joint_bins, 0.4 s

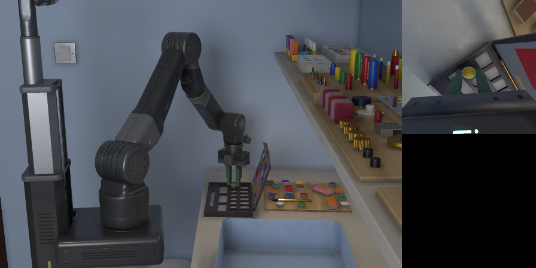R joints -53 53 81 0 45 1, 434 392 31, 1 0 -100, 79 -62 0, 26. Torso joints 425. Base. Camera 182 -1568 731, 7 97 -25, 100 -7 -2

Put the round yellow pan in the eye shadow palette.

128 129 127 129 128 127 0 128 128 128 128
